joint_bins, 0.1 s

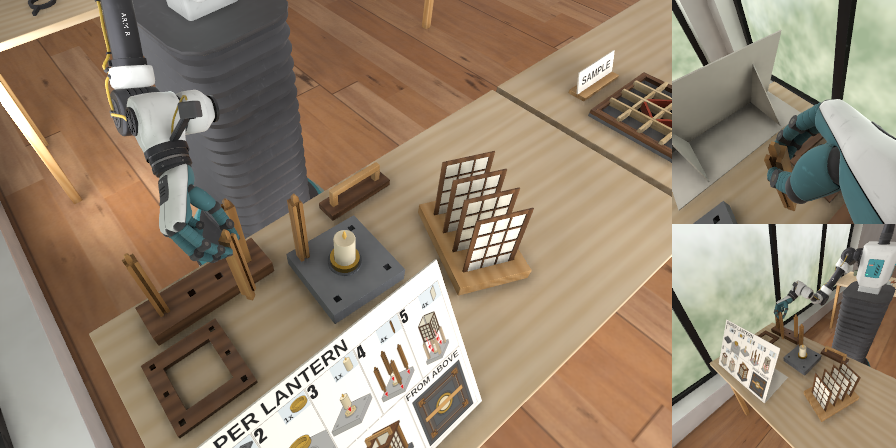R joints 24 20 102 2 -72 79, 602 -368 235, 62 33 -71, 48 -88 0, 14, tips 15 32 124, 23 61 125, 7 61 126, -10 41 56, -22 41 51. Torso joints 367. Base. Camera 1049 -518 833, -47 39 -79, 67 74 -3

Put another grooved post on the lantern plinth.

136 127 118 141 132 111 0 128 128 128 128 128 128 128 128 128 128 128 128 128 128 128 128 128 128 128
